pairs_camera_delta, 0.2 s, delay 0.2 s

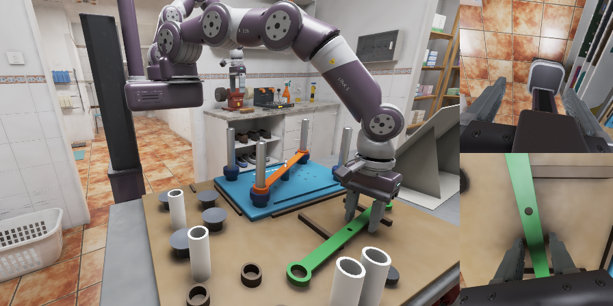R 297 150 485, 2 95 32, -59 -25 77, 40. L 39 -335 1148, 2 95 32, 43 28 -86, 94. Base. Camera 1192, -2 -95 -32

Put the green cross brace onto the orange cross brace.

R: position x=+0 y=-3 z=-1 rotation rx=+0.0 ry=+0.0 rz=+0.1 grip=-40 | L: rotation rx=+0.0 ry=+0.0 rz=-0.1 | base forward=+0 left=+0 turn_left=+0.0
